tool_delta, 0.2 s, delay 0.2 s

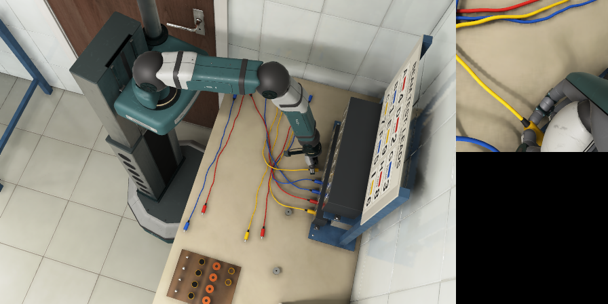R 320 1567 558, 20 74 -64, 23 60 77, 2, tips 18 34 106, 18 57 108, 7 45 62. Base. Camera 2420, 0 93 38, 100 1 0

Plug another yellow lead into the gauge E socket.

R499500504500510499498t500505498i501493496m500500500 B500500500
